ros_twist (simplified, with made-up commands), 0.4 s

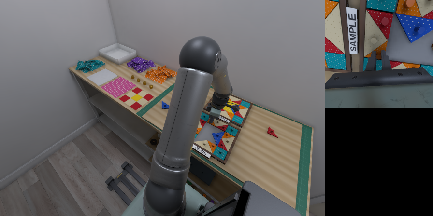R 66 -486 857, 0 0 -100, -24 97 0, 12. Base. Camera -18 87 1485, 43 -54 -72, -79 -62 0

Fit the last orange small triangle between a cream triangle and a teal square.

twist: {linear: {x: -0.001, y: -0.001, z: 0.000}, angular: {x: 0.00, y: 0.00, z: 0.00}}
gripper: {position: 0.030}
cmd_vel: {linear: {x: 0.000, y: 0.000}, angular: {z: 0.000}}
